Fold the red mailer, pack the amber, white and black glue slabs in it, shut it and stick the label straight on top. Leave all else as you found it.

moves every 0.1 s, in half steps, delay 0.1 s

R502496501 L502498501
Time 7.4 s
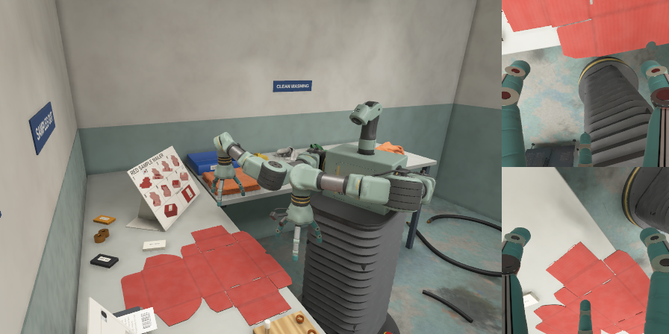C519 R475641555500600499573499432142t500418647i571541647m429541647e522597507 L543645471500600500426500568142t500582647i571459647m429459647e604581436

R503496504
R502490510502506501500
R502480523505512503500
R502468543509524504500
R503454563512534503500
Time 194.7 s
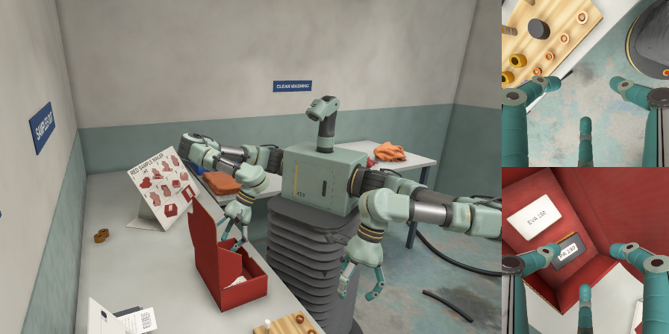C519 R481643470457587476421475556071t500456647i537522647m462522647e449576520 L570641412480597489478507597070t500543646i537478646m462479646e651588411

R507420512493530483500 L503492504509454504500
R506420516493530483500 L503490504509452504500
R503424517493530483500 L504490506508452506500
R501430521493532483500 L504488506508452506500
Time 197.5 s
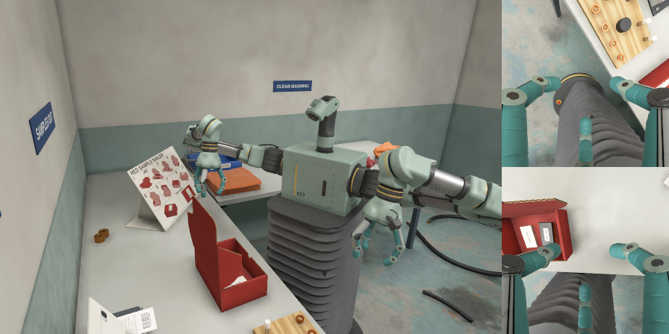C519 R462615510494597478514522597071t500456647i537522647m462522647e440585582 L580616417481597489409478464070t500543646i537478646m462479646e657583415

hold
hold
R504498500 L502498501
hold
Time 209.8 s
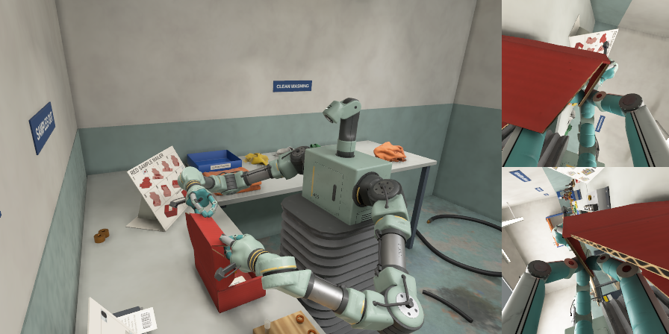C519 R466622474539522411552574542000t500491643i508505645m494500642e478637582 L487623437445522580437426477000t500509644i508495645m494500643e586632386

R496518494509512546500i478487483 L495510502456488517500
R497514496508510535500 L496508503470492512500
R499510497
R499508497504502506500
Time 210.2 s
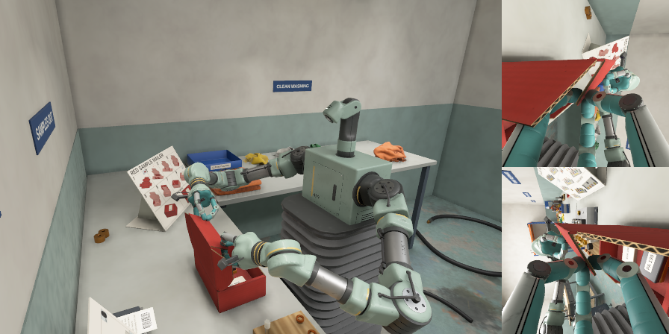C519 R465624474526534410535584541001t500491643i509505646m494500642e477634585 L486625436437534570446416492001t500508644i509494646m494500643e588628384

Ri477486482
L501498503498500499500
hold
R503504499502498490500 L503496504507502494500
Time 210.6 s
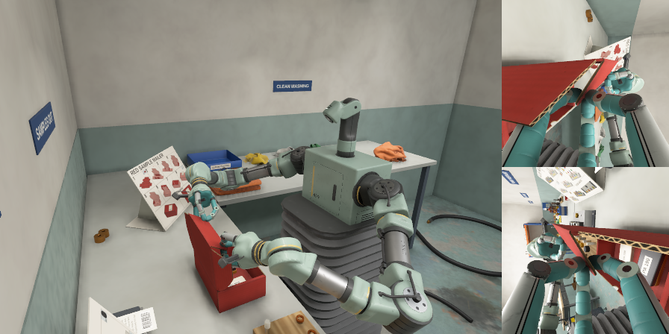C519 R465625474524535409532585541001t500491643i509506646m494500642e477634585 L485626436436535568447415494001t500508644i509494646m494500643e588628384

R504498502500494476500 L505492504520506490500
R504494502498490463500 L505488504532510484500
R505492503496488456500 L505486504540512481500
R505490503496490454500 L506484505543512480500
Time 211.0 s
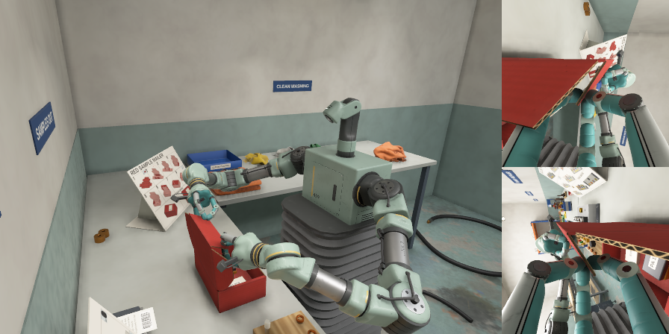C519 R465624474532530410542581541001t500491643i508505646m494500642e477635584 L486625436440530574442419486001t500508644i509494646m494500643e588629384

R505488503496490452500i478487482 L506482505543510479500
R507488503496494452500 L506482505543508479500
R505486503496496452500 L506480505543504479500
R505486503495500451500 L506482505545502479500
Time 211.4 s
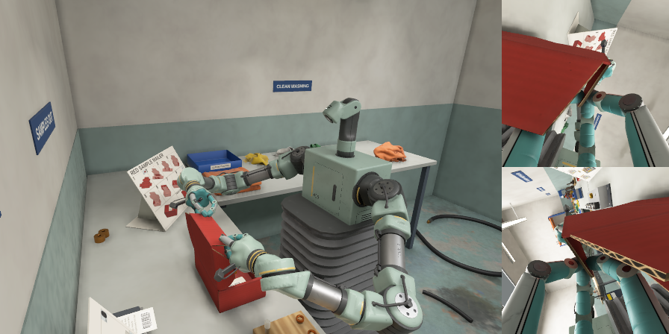C519 R466621475543517411560569542000t500491643i507505645m494500642e478638581 L487622437447517583433432471000t500508644i508495645m494500643e585633386

R505486503495500449500 L506480505545500479500
R505486503499502451500i479488484 L506482505542498478500i479513484m519508486
R507484503505502456500 L506478505534496474500t500486492i480512485m518508487
R507482503512504461500t500511494i483490488m514495491 L506478505525496470500t500493496i489507493m510504494
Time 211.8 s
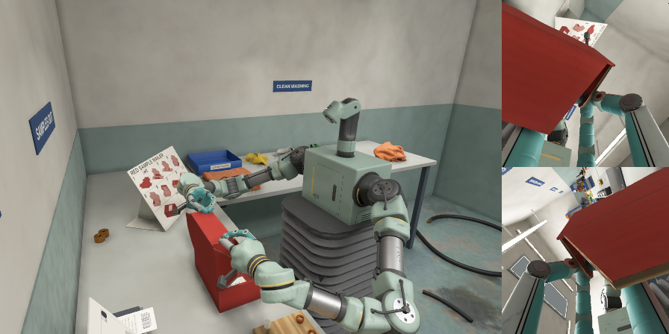C519 R467618475545503411576551540000t500491643i507505644m494500642e480643580 L488619437448503585425450456000t500508644i507495644m495499643e586638388

R507480503517506464500t500509496i486491491m511497494 L508476506522496468500t500501500i499500500m500501500
R507480503517506468500t500505498i493495496m506498497 L506478507516496470500t500501500i501499500m499499500
R507482503516504472500t500500499i499500500m501500500 L506480507515496474500i501499500m499499500
R505486503513502477500t500499500i501500500m499501500 L503482504510496478500
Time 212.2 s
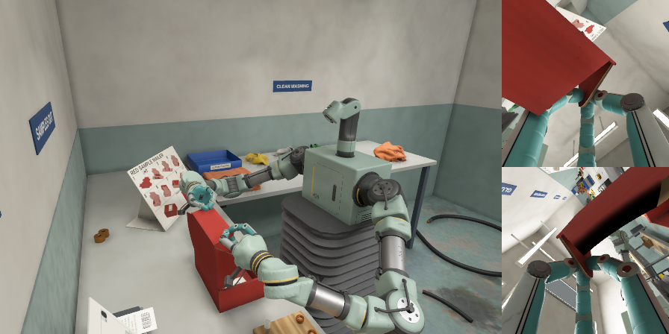C519 R468615476543502410586532541001t500491644i508505645m494500642e480642582 L489616438446501584420469449003t500510644i510494645m493499644e588637387

R504488502509502482500t500498499i501501499m498501499 L504486502508496484500t500501500i501500500m499500500
R503490499507502486500t500501499i499500499m501500499 L502488501506498487500t500506501i506497500m493496501
R502490501508502488500t500500499i500500499m500501499 L502490501505498489500t500508502i508496501m492494502
R498490508507502490500t500491501i508505501m493505502 L504490495505498489500t500510502i509495501m490492502
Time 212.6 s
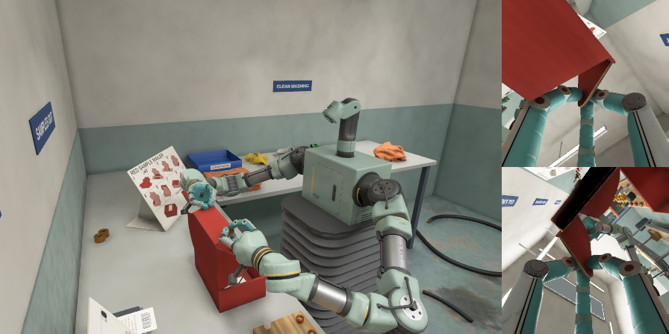C519 R468614476542502409589520542004t500489644i509506645m492501642e479641583 L489614438445503584418480447010t500513645i513492645m490497644e588634386

R493488519506502492500t500487502i512507501m490508503 L512490484505498489500t500508501m492493502
R481488544504502491500t500486502i512507501m489508503 L528488460505498489500t500508500i505497500m493494501
R465486578504500491500t500492502i508504501m491507503 L547486429504500491500t500505500i504498500m495496501
R460480585506496501500t500497501m494505502 L551488425497498492500
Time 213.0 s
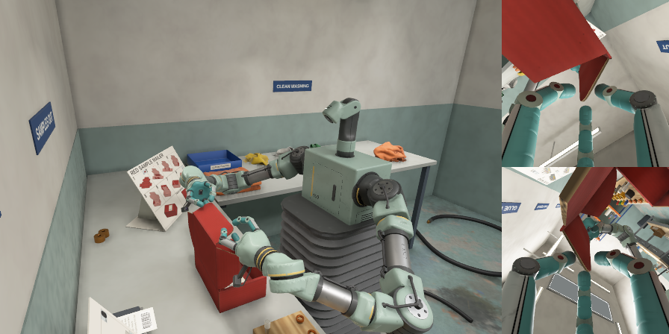C519 R466612480541503409590514541028t500476646i520512646m483508645e479639585 L491612434444504583417487445031t500524646i520488646m480489646e590633385

R466464561509490518500 L538490447482496491500
R477452529511484532500m497503500 L519490478469492492500
R482450509512482539500t500499500m498502500 L507492494461492493500
R480458504513480542500 L504494500459490494500
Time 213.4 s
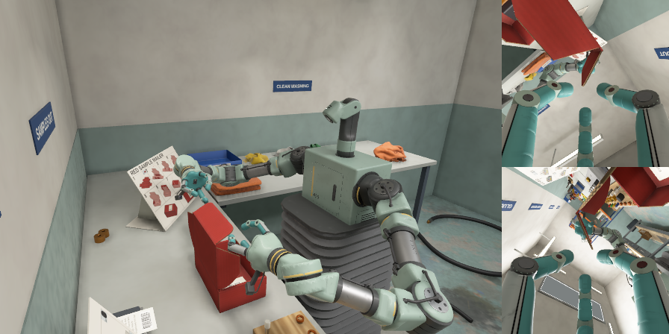C519 R461607489546512412586520547035t500474646i522513646m478512646e477631590 L497611426442515580418485444035t500525646i523487646m478487647e597626381

R480466504512480544500 L504492502457490493500t500501500
R479474503512480544500i501501500 L505492503457490493500m499499500
R476478504512480544500 L505492503457490493500
R471484504512482544500 L506492501458490491500
